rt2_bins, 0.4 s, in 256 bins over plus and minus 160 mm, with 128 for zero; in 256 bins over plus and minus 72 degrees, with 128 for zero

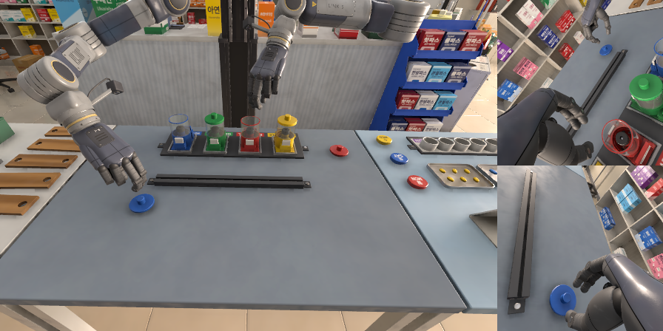R 596 -227 76, -1 0 -100, 54 84 -1, 34, tips 15 22 124, 23 71 125, 6 72 126, -10 40 66, -22 39 59. L 376 74 172, 0 0 -100, -89 46 0, 25, tips 15 -27 124, 23 -67 125, 7 -67 125, -10 -41 64, -21 -39 59. Base. Camera 982 36 445, -77 1 -64, 0 100 2

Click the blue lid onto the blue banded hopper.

0 133 133 114 128 128 131 163 128 128 128 128 128 128 128 128 128 128 128 128 128 128 128 139 201 140 128 128 131 188 128 128 128 128 128 128 128 128 128 128 129 129 128 128 128 128 128 128
